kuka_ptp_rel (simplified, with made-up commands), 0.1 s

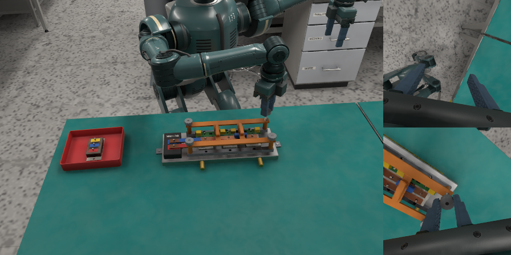R joints 103 18 -88 84 -78 97 -133, 476 -39 116, 0 0 -100, -35 94 0, 24. L joints 131 70 -100 109 114 -111 110, 362 339 207, 0 -3 -100, 92 -38 1, 80. Torso joints 241. Base. Camera 1084 -616 780, -66 34 -67, 49 87 -4

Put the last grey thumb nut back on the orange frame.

R: PTP_REL {A1 -0.12, A2 0.01, A3 -0.06, A4 0.07, A5 -0.10, A6 -0.11, A7 0.03}
R: GRIP(14.2)
